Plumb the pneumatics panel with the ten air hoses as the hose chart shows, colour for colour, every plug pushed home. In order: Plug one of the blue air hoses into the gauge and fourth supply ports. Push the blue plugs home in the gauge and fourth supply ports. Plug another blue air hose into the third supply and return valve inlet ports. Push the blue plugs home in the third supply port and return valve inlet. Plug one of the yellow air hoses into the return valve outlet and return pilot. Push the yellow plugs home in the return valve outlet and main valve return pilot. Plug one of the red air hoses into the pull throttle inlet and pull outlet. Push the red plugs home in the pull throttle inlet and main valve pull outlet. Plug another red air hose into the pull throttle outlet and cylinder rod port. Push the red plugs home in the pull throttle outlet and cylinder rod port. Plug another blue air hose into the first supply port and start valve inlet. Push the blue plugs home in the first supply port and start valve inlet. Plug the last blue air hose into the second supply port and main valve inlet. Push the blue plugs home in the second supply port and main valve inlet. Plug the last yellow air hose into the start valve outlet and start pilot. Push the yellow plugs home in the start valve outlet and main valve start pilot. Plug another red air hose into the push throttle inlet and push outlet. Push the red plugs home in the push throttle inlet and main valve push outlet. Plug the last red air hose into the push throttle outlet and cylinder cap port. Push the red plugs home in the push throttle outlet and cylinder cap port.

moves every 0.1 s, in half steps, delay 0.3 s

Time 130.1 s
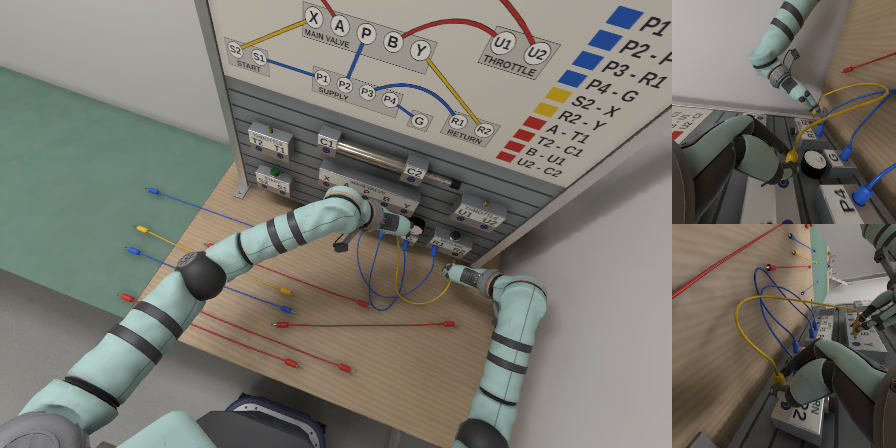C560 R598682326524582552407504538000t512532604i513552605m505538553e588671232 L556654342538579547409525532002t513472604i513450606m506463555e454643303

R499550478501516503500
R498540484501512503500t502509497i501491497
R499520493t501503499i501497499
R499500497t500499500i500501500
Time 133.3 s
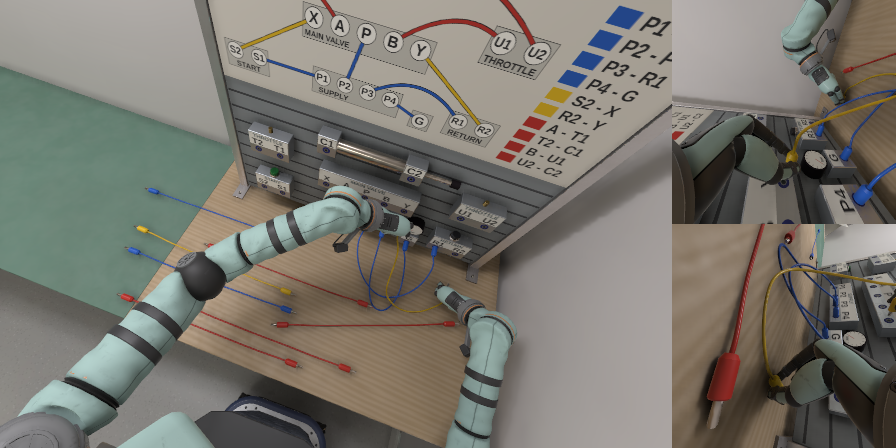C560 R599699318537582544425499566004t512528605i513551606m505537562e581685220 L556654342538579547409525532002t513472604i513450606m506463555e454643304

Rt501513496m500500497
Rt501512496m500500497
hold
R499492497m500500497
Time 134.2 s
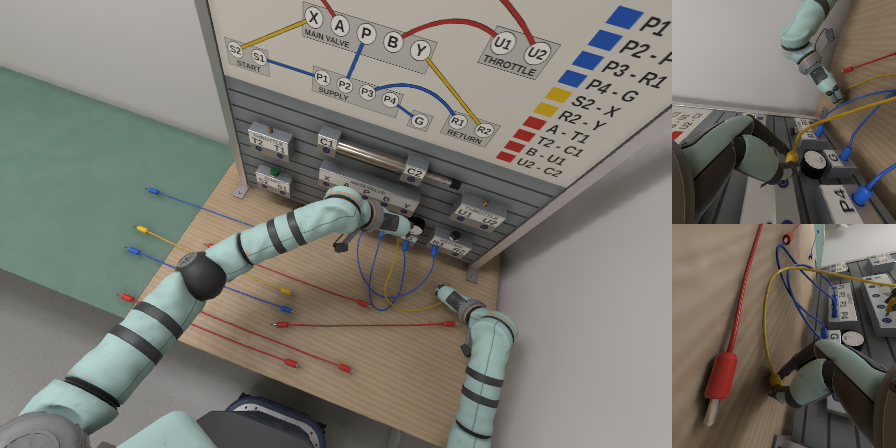C560 R599695318536582544423499564002t512529604i514551605m506537555e583683221 L556654342538580547409525532002t513472604i513450606m506463555e454644304

R492464523497466497500
R493464525497468497500t500507498
R497464523497474497500t500509497i501491497
R499468517499484497500t501510497i502490497
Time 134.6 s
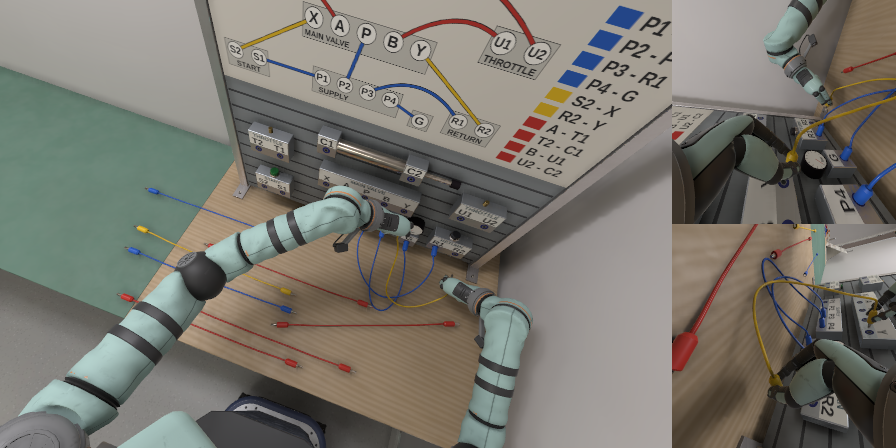C560 R598686323528582550411503546003t513528605i513550605m506537554e587674228 L556654342538579547409525532002t513472604i513450606m506463555e454644304

R498478510t501506498i501493498
R498488504
hold
Rm500500501
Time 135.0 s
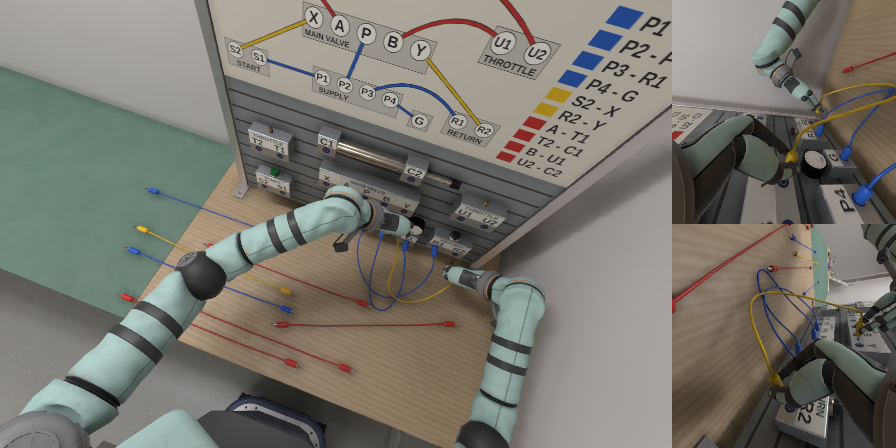C560 R598681327523582553406505534002t512529604i514550606m506537554e589667235 L556654342538579547409525532002t513472604i513450606m506463555e454644304

R496496498
hold
hold
hold
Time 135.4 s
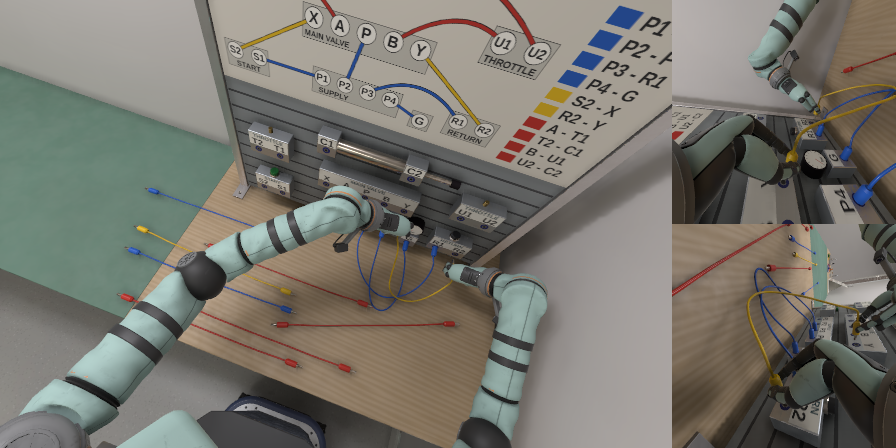C560 R598680328523582552406505534003t513528604i513550606m506537555e589667235 L556654342538579547409525532002t513472604i513450606m506463555e454644304

R498492506501498498500 L497492503503504499500
R499490513501496498500 L497490507505508498500
R499492513 L499492508503506499500
R499494508 L499496508
R499494506 L499496506
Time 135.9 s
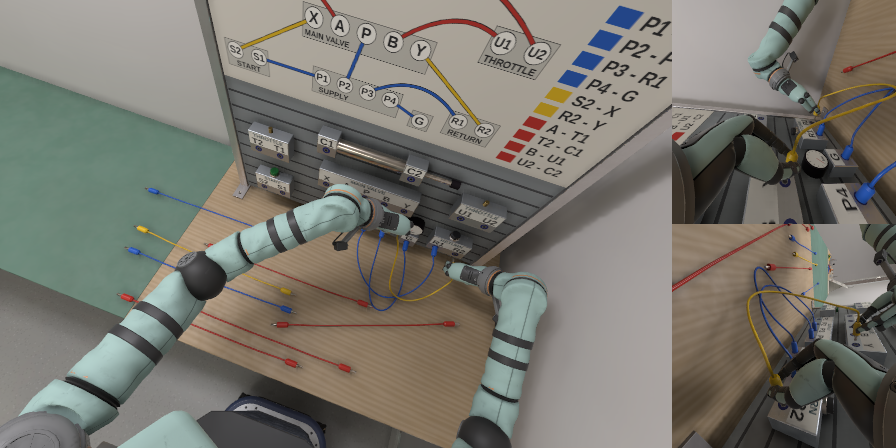C560 R598680329523582553406505532003t513528604i513550606m506537555e588666237 L556653343540578548410525535002t513472604i513450606m506463555e454643304

R500496504 L498496504
R500496504 L498496504
R498496504 L498496504
hold
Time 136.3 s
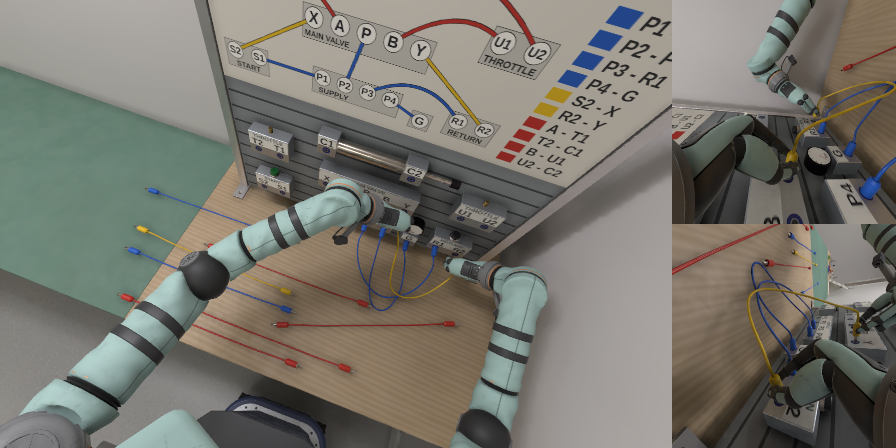C560 R598680332523582553405505532003t513528604i513550606m506537555e588665239 L557653345540578547410524536002t513472604i513450606m506463555e456642303

Rt499507498i501491497
R500496500t499509498i502490497m500500499
Rt499510497i502489496
Rt499512497i502488496
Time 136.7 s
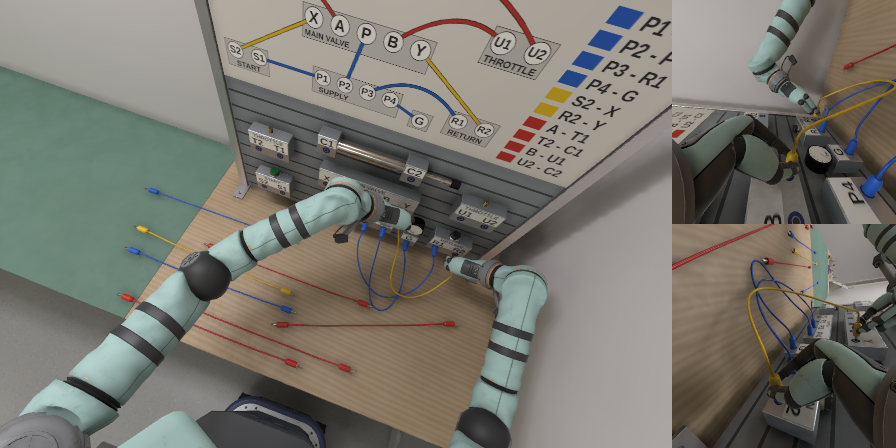C560 R598679332523582553405505532003t513528604i513550605m506537555e587664239 L557653346540578547410525536002t513472604i513450606m506463555e456641303

Rt500513496i502487495m500501499
Rt500514495i502486495 L496498498
hold
hold
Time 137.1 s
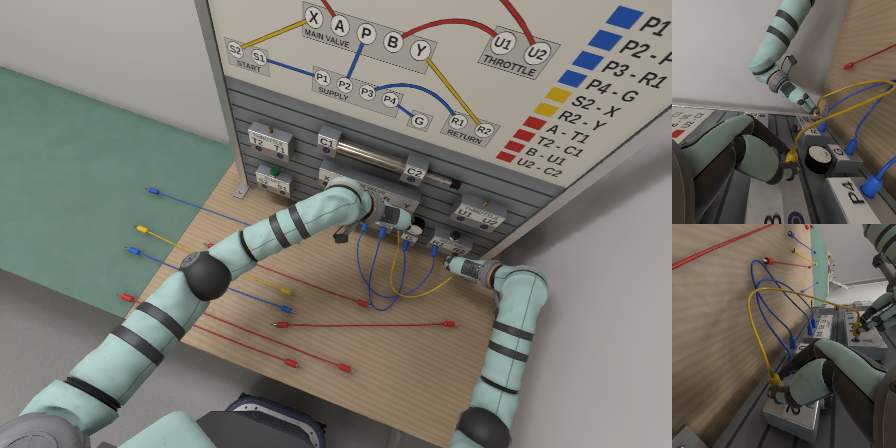C560 R599679332523582553405505532003t513529605i514550605m506538553e588664239 L557653346540578547410524536002t513472604i513450606m506463555e456641303

hold
R497496501t500516494i502483493 L497498501t501490498i502511497
Rt500517494 Lt501489497i502512496m500499499
R498496504 L497496501
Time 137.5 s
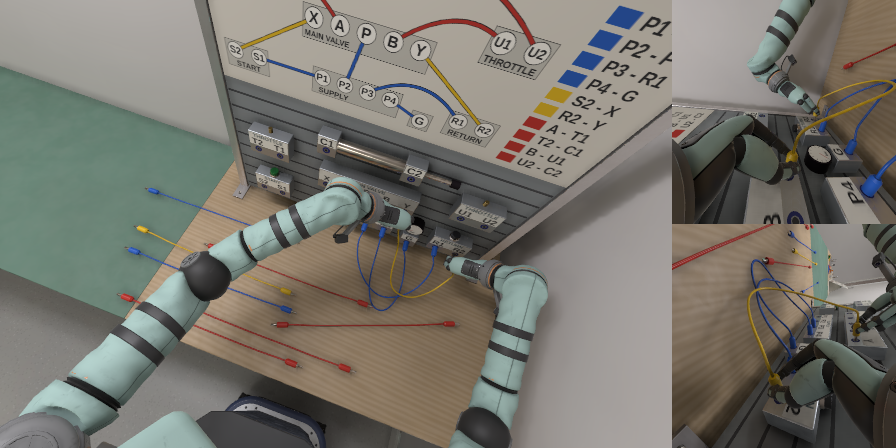C560 R599679332523582553405505532002t513529604i514550605m506538553e587664239 L557653346540578547410524536002t513472604i513450606m506463555e456641303

R500496504 Lm500499498
Ri502483493 L497498501
hold
R498498504
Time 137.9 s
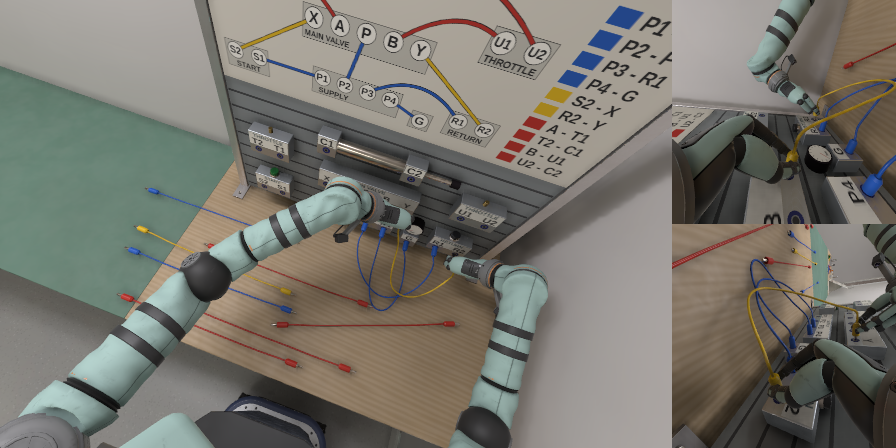C560 R599679332523582553405505532002t513529604i515549605m506538553e587664240 L557653346540578547410524536003t513472605i513450606m506462554e457641303

Lt501487496i502513496
Lt501485495i503515495
Lt501483494i503518493
R499498508 L498498506t501482493i503520492
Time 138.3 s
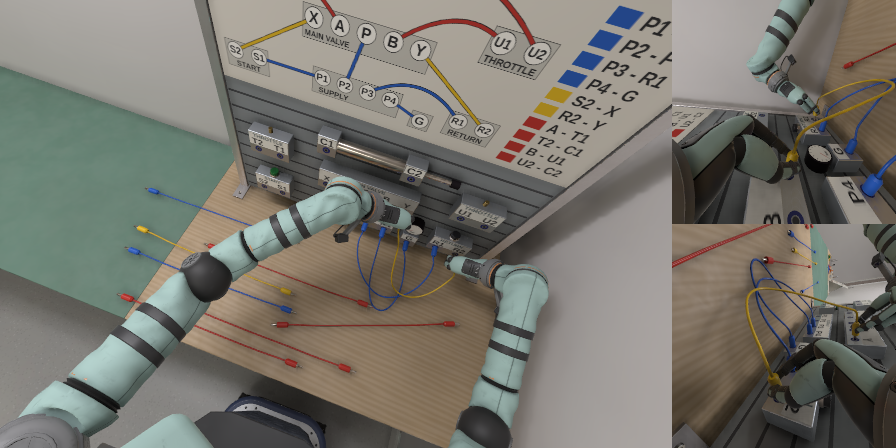C560 R599679332523582553406505532002t513529604i517549606m506538553e587664240 L557653346540578547410524536003t513471605i513450606m506462553e457641303

R502500512t501517494 L500498511t501483494i502518493
R503500512 L501498513t501482494i503519493
R502498512t504517494 L501498513t501481493i504521492
R499498508 Li504521491
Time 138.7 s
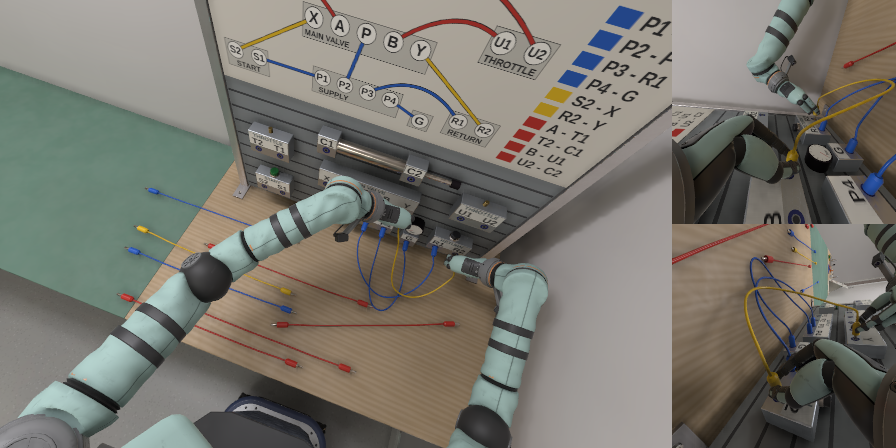C560 R599679333523582553406505532002t511529604i517549605m506538553e587663241 L558653347541578547410525536002t514471605i513451606m506462553e458641302

R499498508t505517494 L497500507t500481493
hold
Rt506517494
R499500506
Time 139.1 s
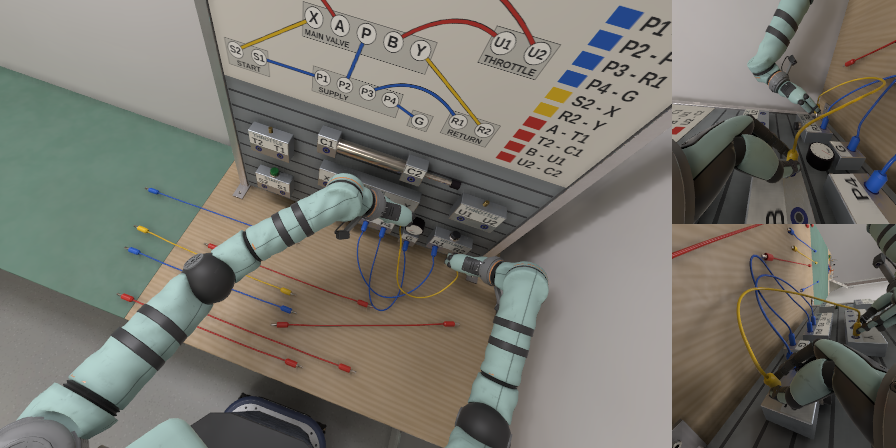C560 R599679334523582553405506532002t511529604i517548605m506538553e587662242 L558653348541578547410525537002t514471605i513451606m506462553e459640302

R496500500t506516494i499485493 L497500503t499483493i503520492
R493498491t506515495i499485494 L496500500
R494498473i499486494e501522477 Lt499484494i502519493
R492502457502504501500t503513496i500489496 Li501518493
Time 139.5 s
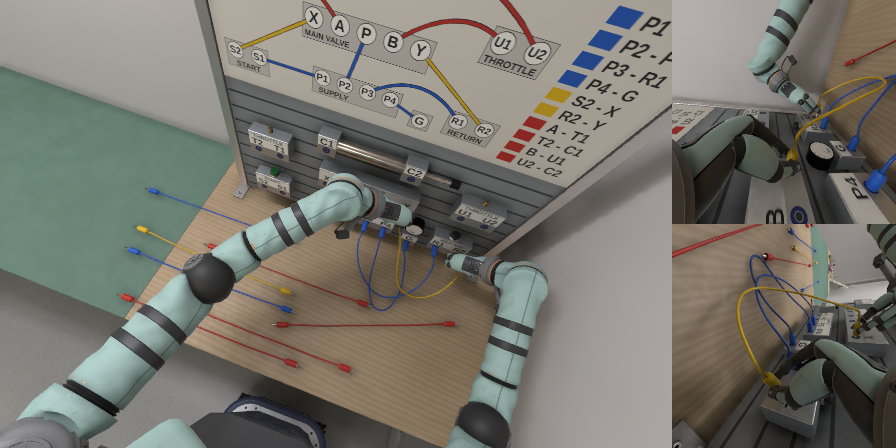C560 R599679334523582553405506532002t512529604i516549605m506538553e587662242 L558653348541578547410525536002t514471605i514451606m506462553e459640302

R494520454503514503500t501511496i501491497
R498542460502524505500t499512496i502490497 Lt499485495
R502556466502532505500t499513496i502488496
R499560471502534505500t499514495i502487495
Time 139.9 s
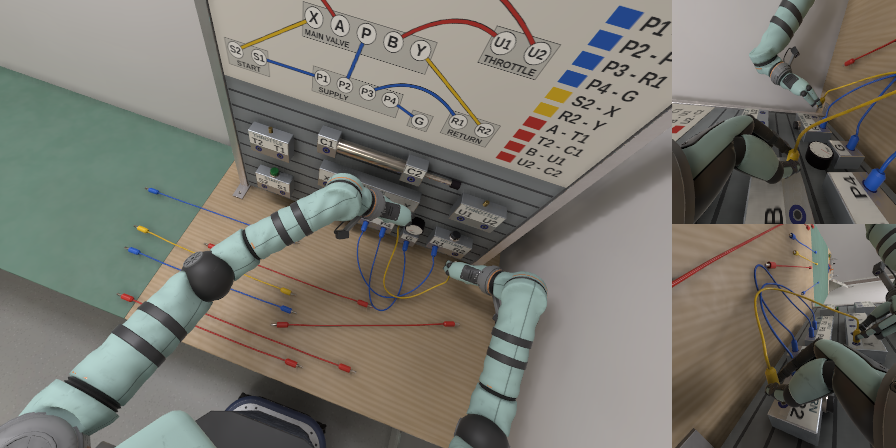C560 R598682326525581553407504537002t517529605i513549605m506538553e588670233 L558653348540578547410525536002t514471604i516450607m506462553e458640302

R498554480502524505500
R499544487500516504500t499510497i502490497
R499524491t500503499i501497499
Rt500499500i500501500 Lt501485495
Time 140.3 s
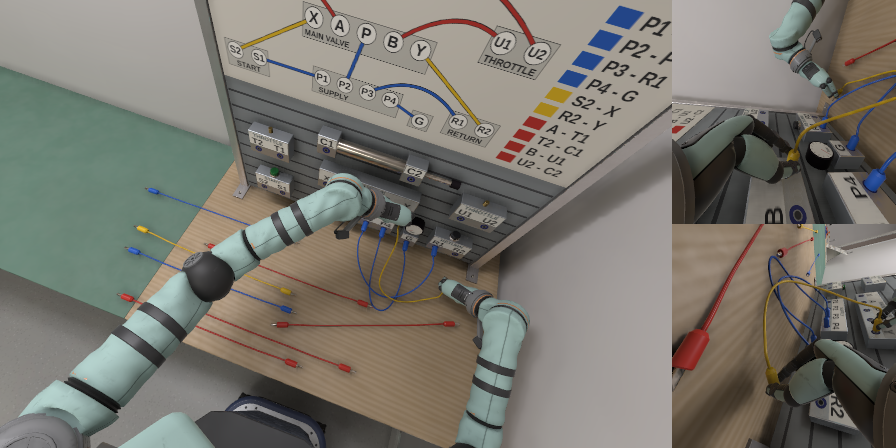C560 R599695320532582548418500557002t516529604i513549605m506538553e584681223 L558653348540578547410525536002t514471605i517451607m506462553e458640302

R498498499i500501500
Rt501498500i500501500
R498496499t501498500i500502500
Rt500494500i500506500m500500501
